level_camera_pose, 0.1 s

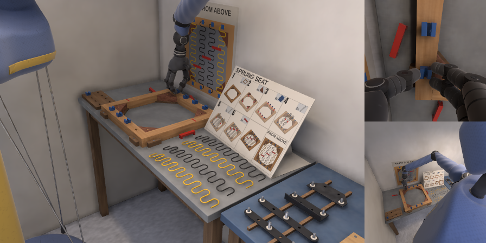R -25 628 1634, -8 99 8, -82 -2 -57, 16, tips 0 -20 176, 15 19 178, -15 19 178. Base. Camera 696, 0 45 89, 100 0 0
R494657659492599508418498443016t500500500i500500500m500500500 B500500500

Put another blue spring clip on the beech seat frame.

R494657658492599508418498443001t500505498i500496498m500496498
